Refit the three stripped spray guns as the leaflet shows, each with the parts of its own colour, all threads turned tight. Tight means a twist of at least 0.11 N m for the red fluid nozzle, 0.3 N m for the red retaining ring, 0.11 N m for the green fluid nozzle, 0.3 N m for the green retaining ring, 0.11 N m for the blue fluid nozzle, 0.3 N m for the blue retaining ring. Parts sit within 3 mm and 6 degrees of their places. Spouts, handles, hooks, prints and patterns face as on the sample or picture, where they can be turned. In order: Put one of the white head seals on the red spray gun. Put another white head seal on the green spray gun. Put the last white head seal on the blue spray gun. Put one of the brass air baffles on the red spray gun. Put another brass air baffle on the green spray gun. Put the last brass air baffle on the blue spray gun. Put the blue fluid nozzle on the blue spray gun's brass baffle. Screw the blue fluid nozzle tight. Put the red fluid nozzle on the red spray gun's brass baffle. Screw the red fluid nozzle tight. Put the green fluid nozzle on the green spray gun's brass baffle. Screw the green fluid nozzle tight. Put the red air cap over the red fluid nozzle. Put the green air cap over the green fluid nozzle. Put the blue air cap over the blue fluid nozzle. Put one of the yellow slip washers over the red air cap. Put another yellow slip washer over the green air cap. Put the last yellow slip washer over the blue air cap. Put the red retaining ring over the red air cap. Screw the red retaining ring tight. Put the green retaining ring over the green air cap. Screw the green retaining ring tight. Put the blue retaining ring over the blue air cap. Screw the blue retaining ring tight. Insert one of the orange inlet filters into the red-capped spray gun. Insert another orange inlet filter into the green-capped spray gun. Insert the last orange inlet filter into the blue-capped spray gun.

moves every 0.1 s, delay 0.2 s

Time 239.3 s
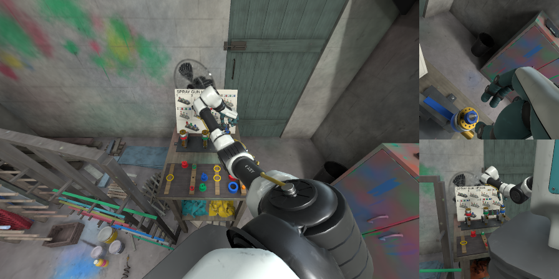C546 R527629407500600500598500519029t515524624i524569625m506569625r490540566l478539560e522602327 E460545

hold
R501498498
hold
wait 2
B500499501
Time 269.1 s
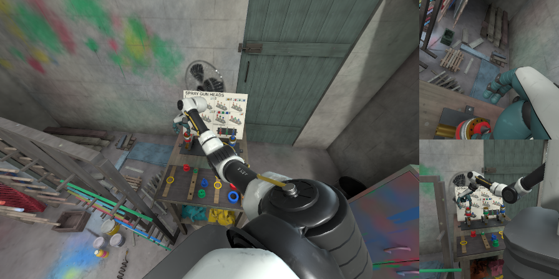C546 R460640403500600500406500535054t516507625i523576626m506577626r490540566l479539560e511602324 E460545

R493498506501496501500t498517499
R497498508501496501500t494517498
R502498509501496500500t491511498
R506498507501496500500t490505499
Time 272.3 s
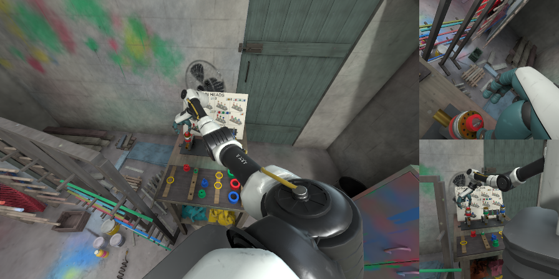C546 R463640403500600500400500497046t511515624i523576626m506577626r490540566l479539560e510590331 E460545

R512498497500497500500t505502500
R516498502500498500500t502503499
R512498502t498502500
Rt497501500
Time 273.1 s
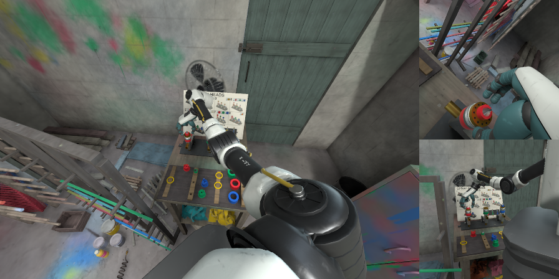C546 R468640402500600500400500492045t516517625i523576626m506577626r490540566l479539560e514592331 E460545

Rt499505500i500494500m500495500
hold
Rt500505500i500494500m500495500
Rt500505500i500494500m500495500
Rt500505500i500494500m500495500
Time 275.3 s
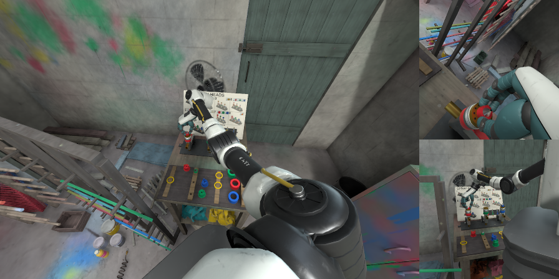C546 R468640402500600500400500492013t515532624i524560626m505561625r491540558l479540553e514592331 E460545

R500498499500511500500r500501499l500501499
R500498499500522500500t503528488i496483493r500501499
R500497498501530500500t504532486i496482492m500485493r500502499l500501499
R500497499501532500500t505535484i496481492m500483492
R500497499501532500500
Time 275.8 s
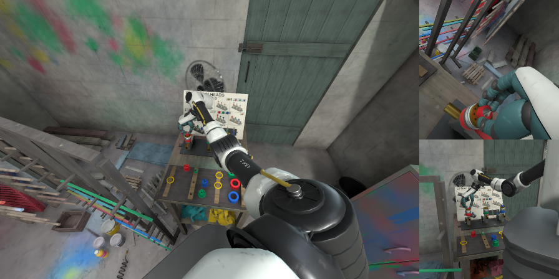C546 R468640402499600499400500510013t514532624i524559626m505561625r490541557l479541551e518600327 E460545

R500497499500531500500t508534483r500501499
R500497499500532500500
R500497500500532500500
R500497499501531499500
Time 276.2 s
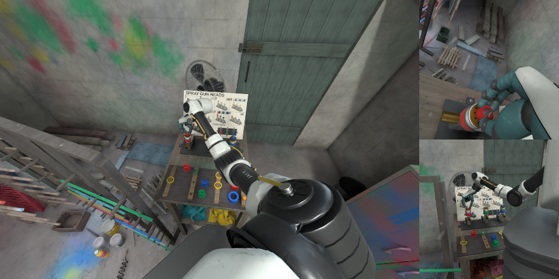C546 R468641402499600500413500550011t512533624i526557625m505561625r490543556l478541551e520610319 E460545

R500497499501531499500
R500497500501532499500t510534484i494482492m500482491
R501497500500531500500
R501497499500531500500
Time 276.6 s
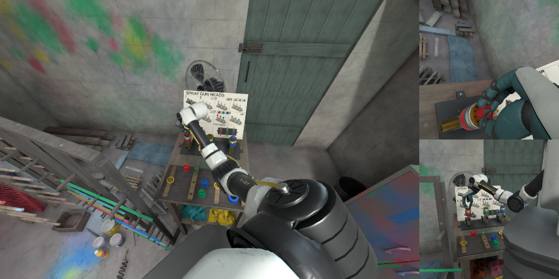C546 R468641402500600500441500581011t512533624i526557625m506561625r490543556l478541551e515614313 E460545

R501497499500532500500
R501497499500532499500
R501497498500532499500t511535483
R501497498500531499500
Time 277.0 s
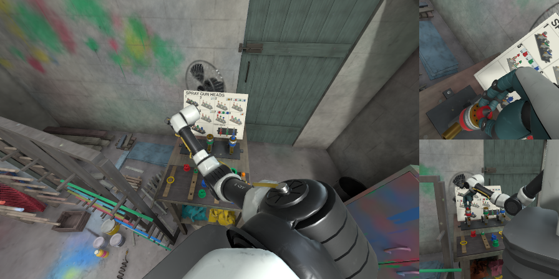C546 R468641402499600500479500598013t512532624i524559626m508561625r490543556l478541551e508615309 E460545

R501497498500531500500
R501497498500531500500
R501497498500532500500t512535483i496480491
R501497498500532499500
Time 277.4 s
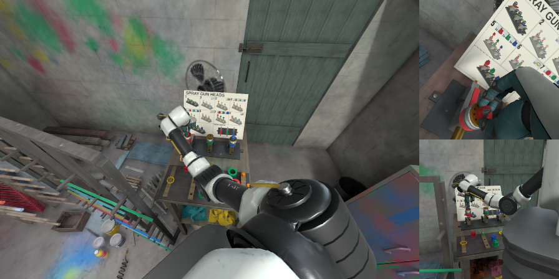C546 R468641402499600500520500598013t512532624i524559626m508561625r490543556l478541551e500611309 E460545

R501497499500531499500
R500497499500531500500t513535483i492481491
R500497499500529500500
R501497499500520500500
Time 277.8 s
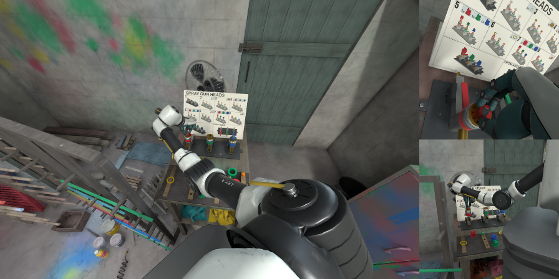C546 R468641402500600500559499581011t512532624i528557625m508561625r490543556l478541551e492602313 E460545

Rt514536483
hold
hold
Rt507519493i497489496m498491496
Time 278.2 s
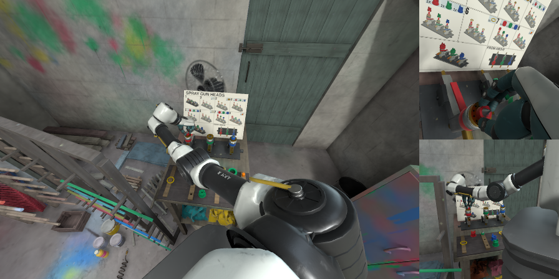C546 R468641402501600500575499566013t513532624i525559626m508561625r490543556l478541551e489597315 E460545

Rt499500500i500499500m500501500
Rt499498500i500502500m501503500
R500497498t500497500i500504500m501505500
Rt501493499i500510499m500509500r500499502l500499501
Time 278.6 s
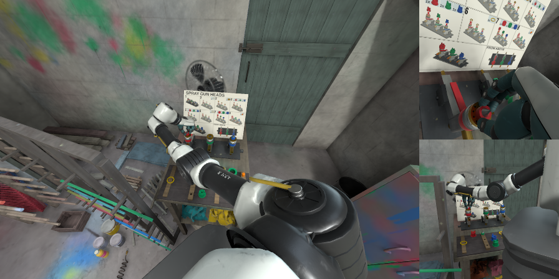C546 R468640402500600500575500566016t513530624i525560626m507561625r490543556l478541551e489597315 E460545

Rt502494499i499509499m499506500r500498506l500498505
Rt501497500i499505500r500499504
hold
Rm499500500r500499505l501500502
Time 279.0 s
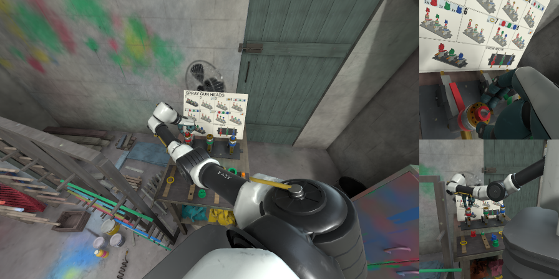C546 R468640402500600500575500566031t514523624i524569625m507569625r490541559l478540554e489597315 E460545

Rt501501500
Rr500499504l500500502
Rl500500502
Rr500500501
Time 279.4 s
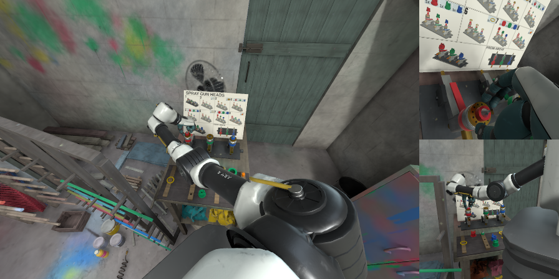C546 R468640402500600500575500566031t515524624i524569626m506569625r490540565l479539557e489597315 E460545

Rl500500502
R500498498500494500500
R500498498500484500500
R501498499500472500500l501500500
R501498499500462500500
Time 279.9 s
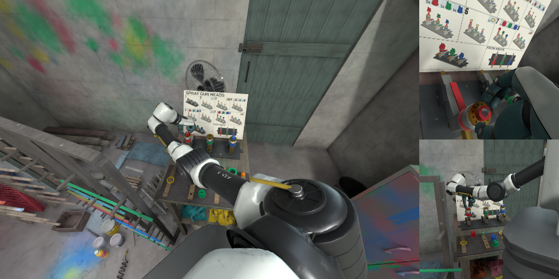C546 R468640402500600500572500569030t515524624i524569626m506569625r490540566l478539559e491600314 E460545

R500498498500456500500
R500498498500453500500
R500497499500454500500
R500498499500453500500
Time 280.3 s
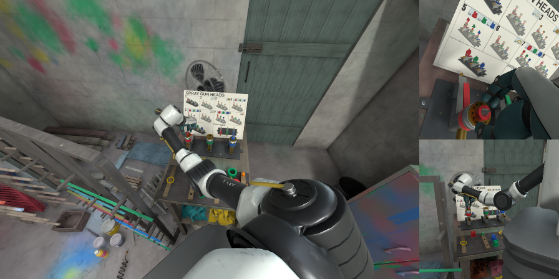C546 R468640402500600500529500596030t515524624i524569626m506569625r490540566l479539559e500611309 E460545

R499498499500453501500
R500498498500453501500
R500497498500453500500
R500497499500453500500
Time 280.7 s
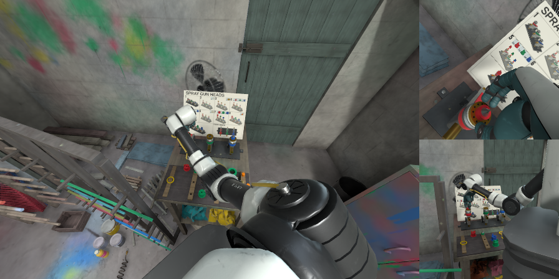C546 R468640402500600500468500595030t515524624i524569626m506569625r490540566l479539559e512614312 E460545

R500498499500454500500
R500498499499454501500
R500498498499454501500
R500497499499454501500
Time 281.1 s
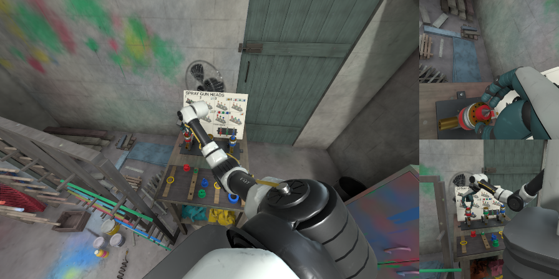C546 R468640402501600501418500558030t515524624i524569626m506569625r490540566l479539559e519609320 E460545

R500498499500457500500
R500497499500463500500
R500497498500473500500
R500497497500486500500
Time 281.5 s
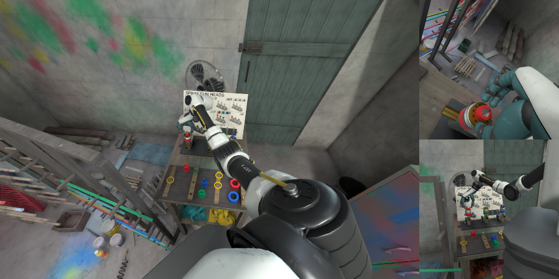C546 R468640403500600500400500503030t515524624i524569626m506569625r490540566l479539559e514594330 E460545

hold
hold
R501498498500500500500
hold
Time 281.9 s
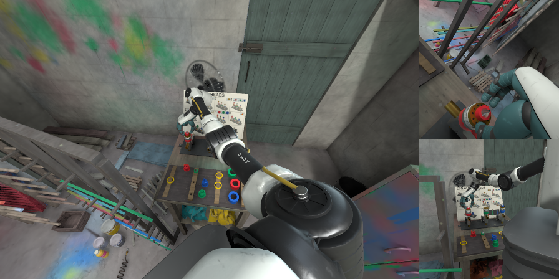C546 R468640402500600500401500485030t515524624i524569626m506569625r490540566l479539559e512588333 E460545

hold
Rt500504500i500495500m500496500
R500499497i500494500m500495500
Rt500504500i500494500m500495500
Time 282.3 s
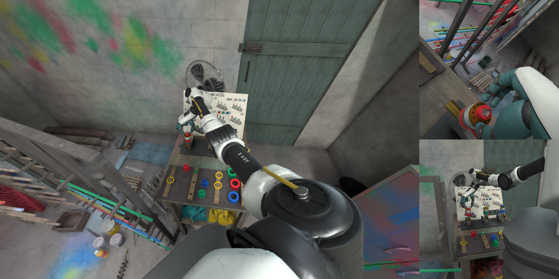C546 R468640402500600500401500484030t515524624i524569626m506569625r490540566l479539559e511587333 E460545

Rt500504500i500494500m500495500
Ri500494500m500495500
Rt500503500i500499499m500495500
Rt500505499i499495499m500497499
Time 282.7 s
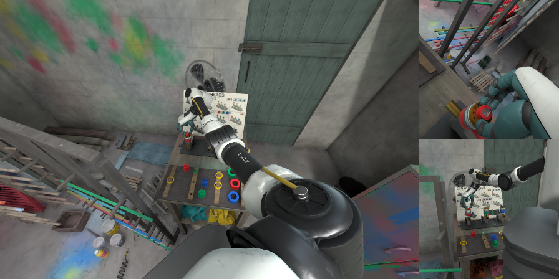C546 R468640402500600500401500484018t515529624i524562626m506563625r490540566l479539559e511587333 E460545

Rt502519494i498489496m500492496r500501498l500500498
Rt503525490i498486495m499489494r500500497
Rm499489494l501500497
Rt503524491i497486495m499488494r500500497
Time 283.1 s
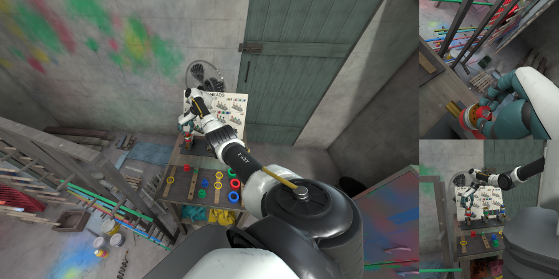C546 R468640402500600500401500484014t515531624i524560626m506561625r491540564l479539558e511587333 E460545

R501496497l501500498
Rr499500497l500500498
Rt504527489i497484494m500486494r499500497l500500498
Rt505530487i497482493m500484493l500500498
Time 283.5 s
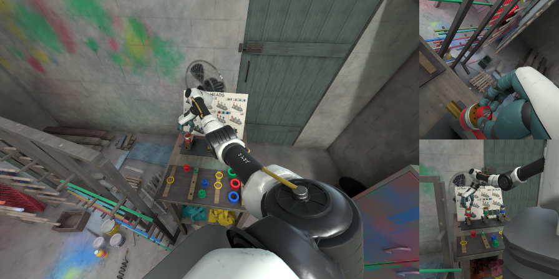C546 R468640402500600499401500484014t514532624i523560626m505561625r490540561l479539555e512588332 E460545

Rt505533485i497480492m500483492r500501497l500501498
Rl500501498
R501497498501506500500
R501497498501516500500i495482492r500501499l500501499
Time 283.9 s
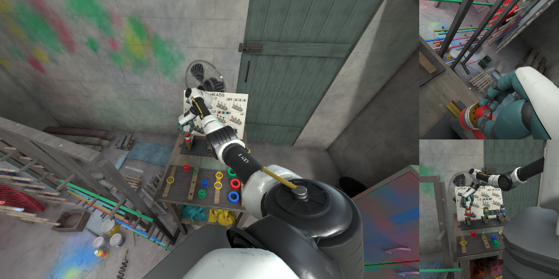C546 R468640402500600500401499485013t515532624i525559626m507561625r490541558l479540552e512588332 E460545

R501497497500525500500
R501497498500529500500
R501497499500531500500t509533484m498481490r500501499
R501497500501532500500
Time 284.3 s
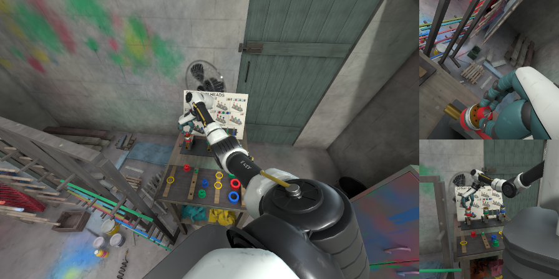C546 R468640402499600499401499511013t511532623i522559625m507562626r490541557l478541551e518600327 E460545

R501497499501531500500
R501497499501531499500t511533485m497480490r499501499
R502496499500531499500
R502497499500532499500
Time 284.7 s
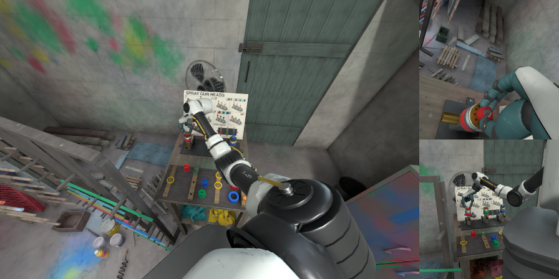C546 R468640402499600500413499550014t511532623i522559625m509562626r490542556l478541551e520609320 E460545

R502497499501532500500
R502497499501532500500
R503496499501528499500
R503496499500521499500t510533484m496479489
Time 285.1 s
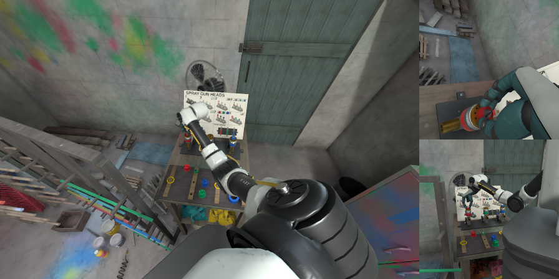C546 R468640402499600500440499580013t513532624i522559625m509562626r490543556l478541551e517614314 E460545

R503497499500515499500
R503496499500512499500
R503496499501511499500t507532485i498480491m505488494
R503496499501511499500t504531486i498479491
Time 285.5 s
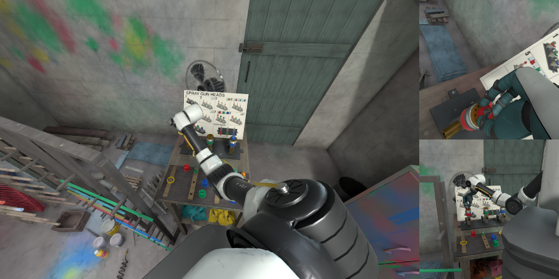C546 R468640402499600500460500592010t518534623i522561626m500557624r490543556l478541551e513615311 E460545

R502496499501511500500
R501497499500511500500t502530486m502485492
R501497499500511500500
R501497499500511499500
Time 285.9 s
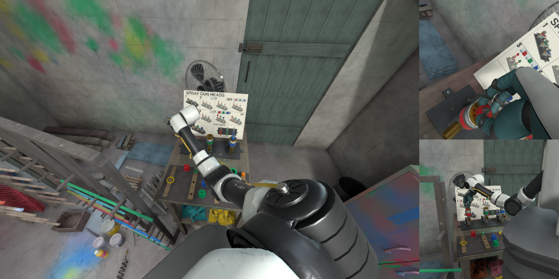C546 R468640402499600500473500596011t518534623i525560626m503560625r490543556l478541551e510615310 E460545

R501497499500511499500
R502497499500511500500
R502497500500515500500
R502497500500522500500t504530486m502482491
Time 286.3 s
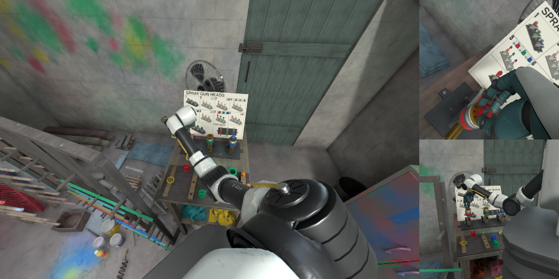C546 R468640402500600500486500599011t516534623i525559626m503561625r490543556l478541551e508615309 E460545

R502497499500524499500
R502497499501520499500
R503497499501515499500
R503497499500512500500
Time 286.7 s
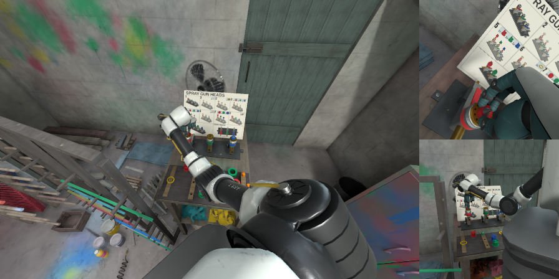C546 R468640402500600500512500599011t513534623i526558625m506563625r490543556l478541551e503613309 E460545

R503497499500511500500
R503497498500511499500t510531485i495482492m499480490
R503497498500515499500
R503497498500522499500
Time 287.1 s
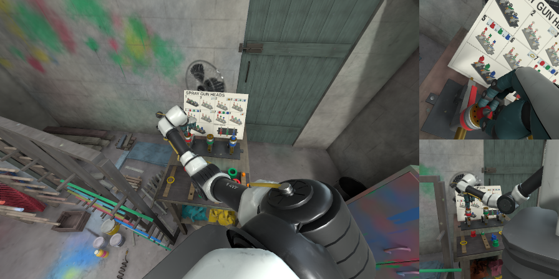C546 R468640402500600500526500597012t511533623i526558625m508563625r490543556l478541551e500611309 E460545

R502497498500528500500t511532485
R502497498500531500500
R502497498500532499500t515533485m494478489
R503497498500532499500
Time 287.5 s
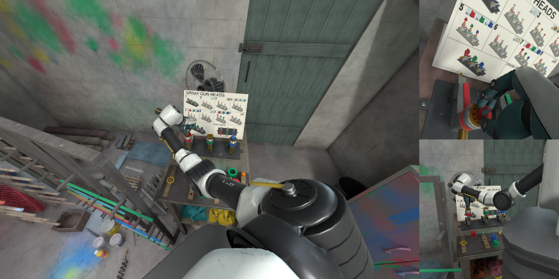C546 R468640402499600500555500584011t509533623i527555625m511563625r490543556l478541551e494605311 E460545

R503498497500527499500t517532484m495477488
R503501496500516500500t507528486i495487494m498481491
hold
R503502496499502499500
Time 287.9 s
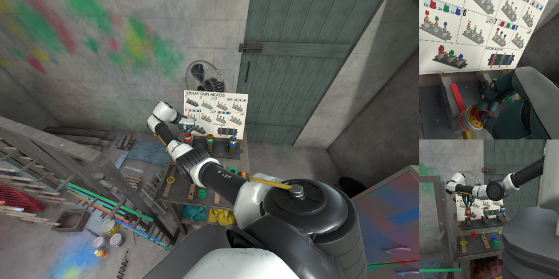C546 R468639403500600501579500561003t511538622i525551623m506560625r490543556l478541551e489595316 E460545

hold
hold
R500498498500500500500
hold
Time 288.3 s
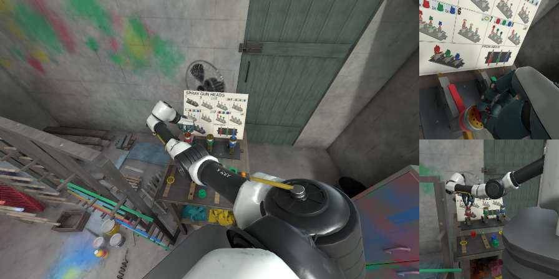C546 R468639403500600501580499560001t511539622i526551623m502557624r490543556l478541551e488594316 E460545

hold
hold
R500498498500500500500
hold
hold
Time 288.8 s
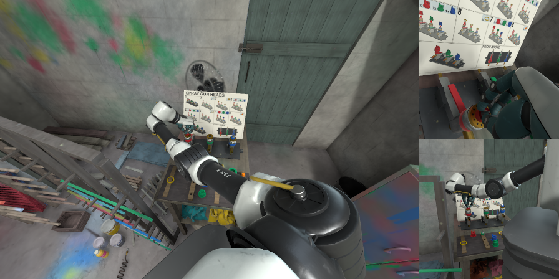C546 R467639403500600501580499560001t511539622i526552624m501558624r490543556l478541551e488594316 E460545

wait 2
R501499498t507524489i495490496m504485493r500500501
R502501497499501500500t506510496i497499498m504494496r500499504l500500502
R503503497t504491502i498511501m503505499r500498508l500499503
Rt503485503i499514501m501509500r500499505l501498507
Rt503484503i500515502m501511501
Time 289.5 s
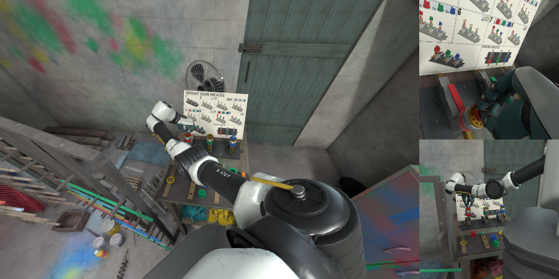C546 R468639403500600501580499560004t512539622i525555624m505560625r490542558l478541552e488594317 E460545

Rt502484502i500510501m501506501r500500502
Rt502484502i499503500l500500502
Rt500494501r500500502
Rt499502500i500499500r500500502
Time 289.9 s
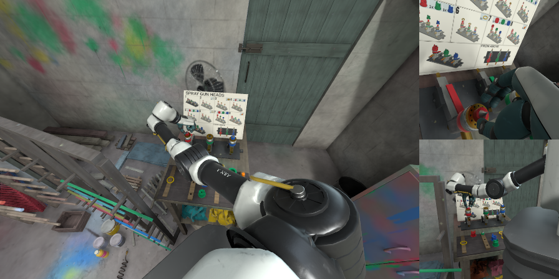C546 R468640402500600500580500560032t516523624i524570626m506570625r490541563l479539559e488594317 E460545

Rt499505500
R501497498r500499501
hold
hold
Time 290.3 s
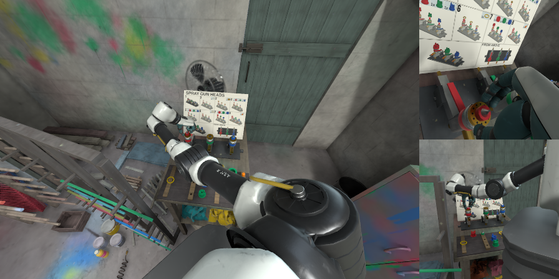C546 R468640402500600500580500560032t515523625i524570626m506569625r490541566l478539560e488595316 E460545

hold
R500498498500494500500
R500498498500484500500
R500499498500472500500
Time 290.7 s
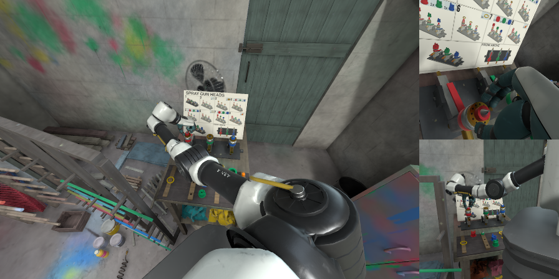C546 R468640402500600500579500561031t515524625i524569626m506569625r490540566l478539560e488595316 E460545

R500498499500463500500
R500498498500458500500
R500497498500456500500
R500498498500456500500
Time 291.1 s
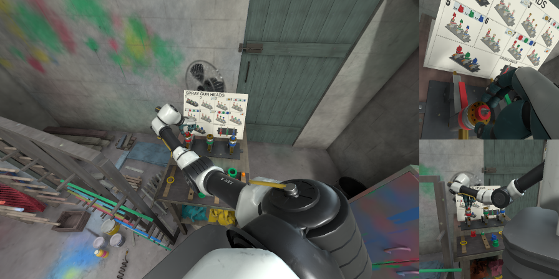C546 R468640402500600500545500590031t515524625i524569626m506569625r490540566l478539560e496607311 E460545

R500498499501455500500
R500498499501456500500
R500497499500455500500
R500497498500458500500
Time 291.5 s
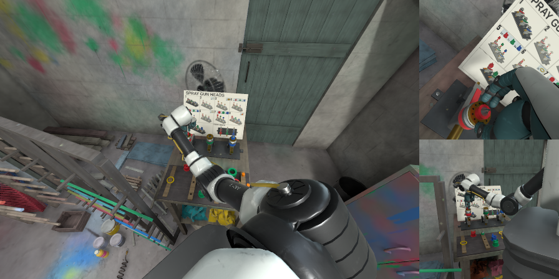C546 R468640402500600500487500599030t515524625i524569626m506569625r490540566l478539560e507614309 E460545

R500497498500464500500
R500498498500475500500
hold
R499498499500496500500
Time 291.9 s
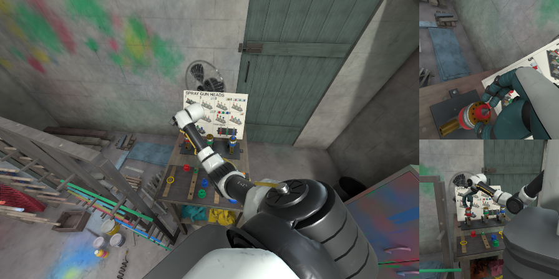C546 R468640402500600501442500581030t515524625i524569626m506569625r490540566l478539560e515614314 E460545

hold
R500498499
hold
hold
R500499499
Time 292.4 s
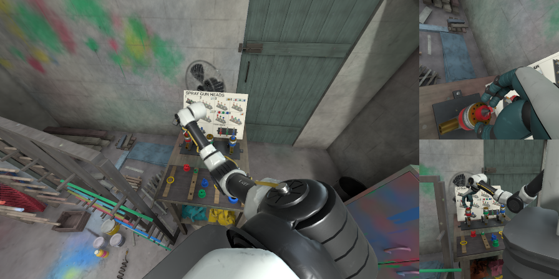C546 R468640402500600500439500579030t515524625i524569626m506569625r490540566l478539560e516613314 E460545

hold
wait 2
R500499499t500506500i500494500m500495500
hold
Rt500506500i500494500m500495500
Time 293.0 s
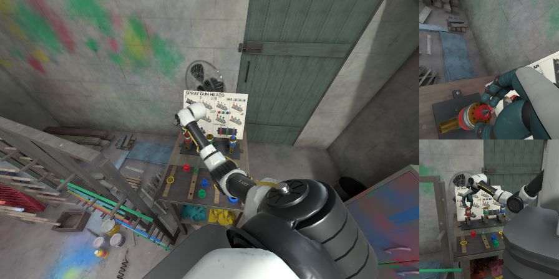C546 R468640402500600500439500579028t515525625i524568626m506568625r490540566l478539560e516613314 E460545

R500499498t500505500i500494500m500495500
Rt500506500i500494500m500495500
Rt500501499i500499499m500495500
Rt501509497i499494498m500496498
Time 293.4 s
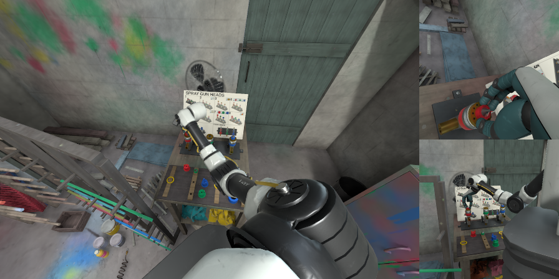C546 R468640402500600501439500579016t515531625i524562626m506562626r490540566l478539560e516613314 E460545

Rt502523492i498487496m499491495r500501498l501500498
Rt504534485i497481493m499485492r500500497
Rt503531486i496483493m499486493r500500497l501500497
Rt504532486i496482493m500485493r500500497
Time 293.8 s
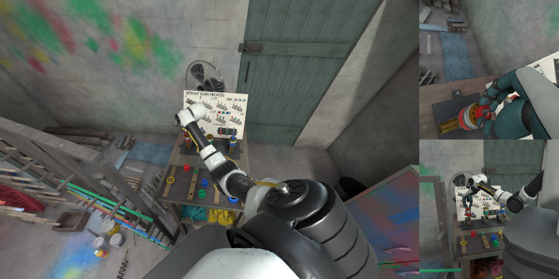C546 R468640402500600500439500579013t515533624i525561626m506561625r490540564l479539558e516614314 E460545

R499497498i496482493r500500497l501500498
Rt504532485r500500497l500500498
Rt505535483i495480492m498483492r500500497l500500498
Rm498483491l500500498
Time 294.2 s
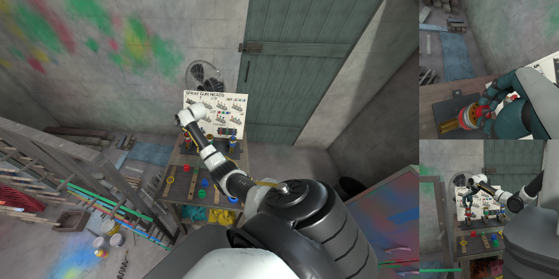C546 R468640402500600501439500579013t515533624i525561626m507561625r490540561l479539555e516614314 E460545

Rr500501497l500501498
Rl500501498
R500498499500505500500
R500497499500515500500
